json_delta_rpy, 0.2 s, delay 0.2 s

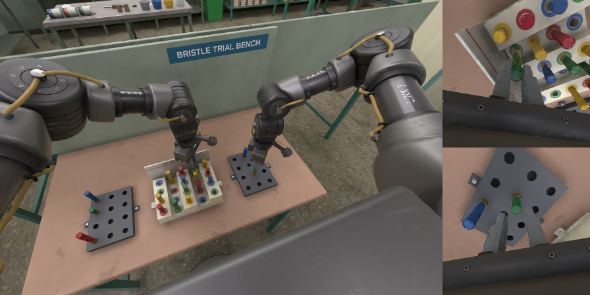R 433 -287 109, 0 0 -100, -75 67 0, 27. L 506 -46 133, -1 0 -100, -77 64 0, 15. Base. Camera 122 -25 689, 58 -21 -79, -34 -94 0

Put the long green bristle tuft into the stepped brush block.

{"left": {"position": {"x": 0.0, "y": -0.2, "z": 0.5}, "grip": 0.00}}
